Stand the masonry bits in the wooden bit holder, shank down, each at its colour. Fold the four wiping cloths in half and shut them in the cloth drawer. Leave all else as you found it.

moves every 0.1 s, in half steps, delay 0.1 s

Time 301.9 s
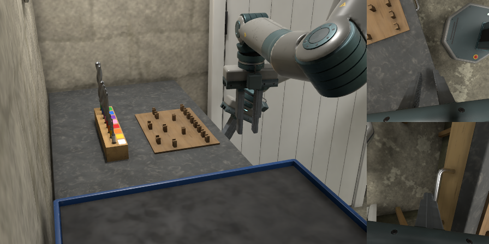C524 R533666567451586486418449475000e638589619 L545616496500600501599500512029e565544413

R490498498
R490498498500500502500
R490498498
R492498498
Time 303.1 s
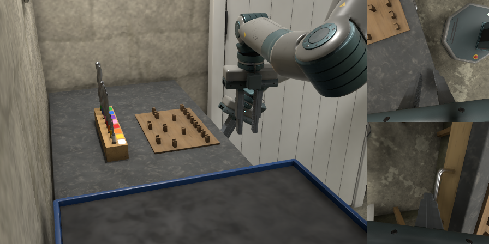C524 R531666567450586485418448475000e636589619 L545616496500600501599500512029e565544413

hold
R502498500 L504498501500500500504
R511494504 L508496502
R525490507500500498510 L516496501500500500507
R550482515501500494507 L528492502
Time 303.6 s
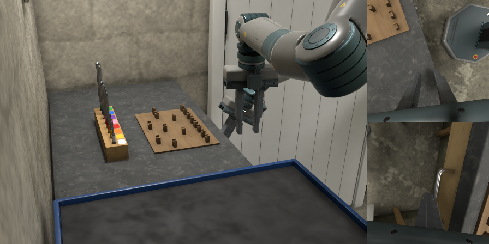C524 R532665567450585485418448475000e636589619 L545616496500600501599500512039e565544413

R567468520502500492505 L540490502500500500508
R586460527503500486500 L549486502
R590450529504502482516 L551486503500500500507
R586436527504502480500 L554486503
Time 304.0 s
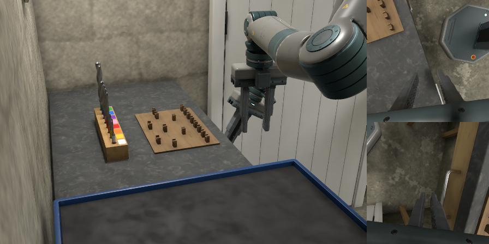C524 R542661570454588486416452474027e643589624 L551615496500600501599500512054e566544412

R580428525505502478515 L554486503500500500508
R573418524507500477500 L557486502
R567412520507500477515e501492523 L555486501500500500507
R561408519507500477500e492494517 L557486502
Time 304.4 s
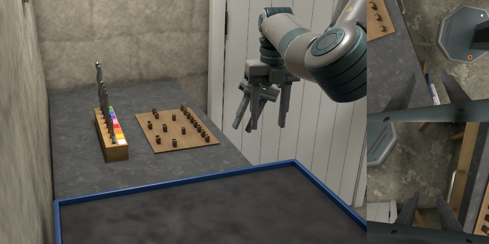C524 R554650574464593489411463474056e648587630 L559613496500600501599500512069e568545412

R557406518505500478512e485494513 L557488502500500500506
R552410517505500478500e478496510 L553488501
R546416514504500480507 L547488502498500500503
R536430512505500485500 L540490502
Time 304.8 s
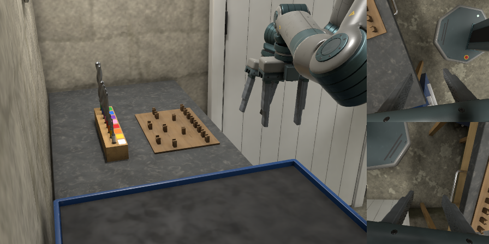C524 R563635577475596492407474473077e647586633 L568611496500600501599500512078e571547411

R531442509505500487503 L532492503
R521456507 L526494502500500500500
R515468505502498492500 L518494500
R510482502 L512496501
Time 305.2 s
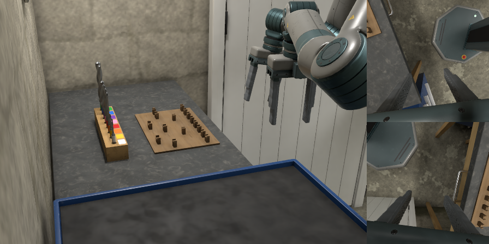C524 R567626578481598494406480473080e644586633 L573610497500600500599500512078e572549412

hold
R504496501
hold
hold
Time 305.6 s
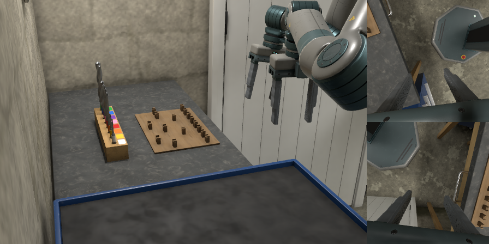C524 R568625579483598494406482472080e642585633 L573610497500600501599500512078e572549412

hold
hold
hold
hold
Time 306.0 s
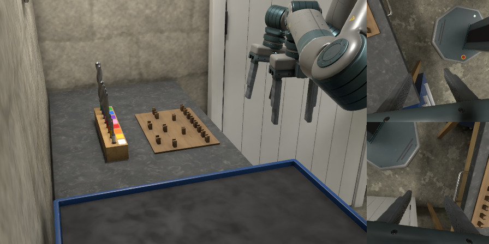C524 R568625579483598494406482472080e642585633 L574610497500600501599500512078e572549412

hold
hold
hold
hold
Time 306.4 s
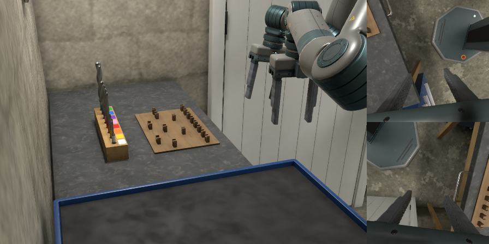C524 R568625579483598494406482472080e642585633 L574610497500600501599500512078e572549412

done
